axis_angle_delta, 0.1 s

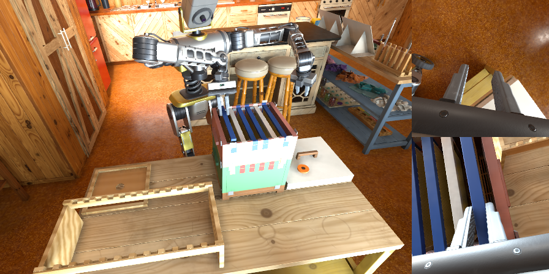R 423 -75 325, 53 -18 -83, -33 -94 0, 18. L 349 444 246, -12 33 -94, 94 35 1, 36. Base. Camera 1100 -482 821, -71 34 -62, 46 89 -4

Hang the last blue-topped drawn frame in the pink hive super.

right position: -0.2 0.1 -0.8; rotation: -0.48 -0.83 0.28 1.3; gripper: 0.0
base: 0.0 0.0 0.0
